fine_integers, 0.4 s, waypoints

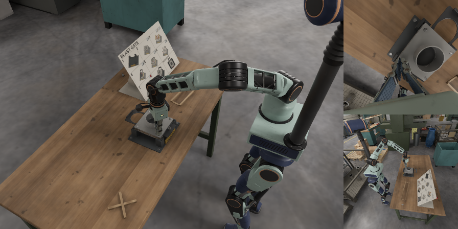R 495 250 96, 2 1 -100, 79 -61 1, 2. Base. Camera 6 1011 1140, 33 -61 -72, -88 -47 -1
49463,25007,9636,-28192,-13833,-272,223,0,0,0

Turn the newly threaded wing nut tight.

49254,24996,9433,-31129,-3801,-93,3924,-6,22,1
